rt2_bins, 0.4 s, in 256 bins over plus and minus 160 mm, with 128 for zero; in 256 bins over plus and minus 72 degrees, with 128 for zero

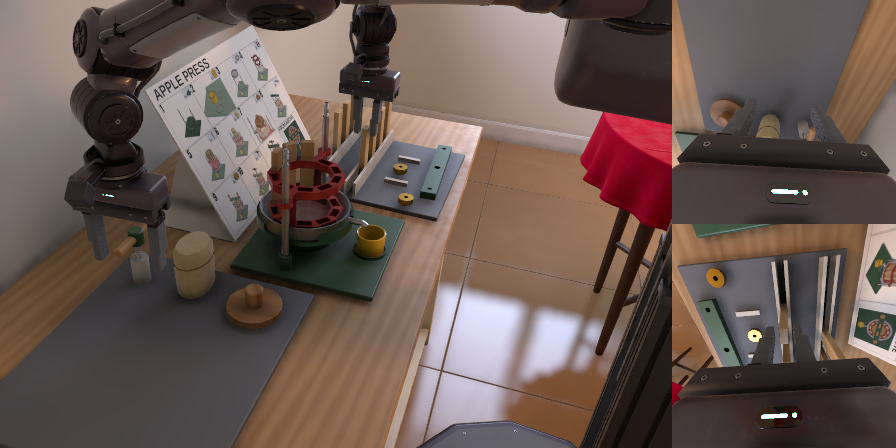R 493 -297 124, 0 1 -100, 100 6 0, 24. L 602 300 154, 0 0 -100, 99 17 0, 74. Base. Camera 99 827 663, 31 -78 -55, -92 -40 5

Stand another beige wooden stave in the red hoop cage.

0 127 128 123 128 128 128 199 128 128 128 128 128 128 84 128 128 128
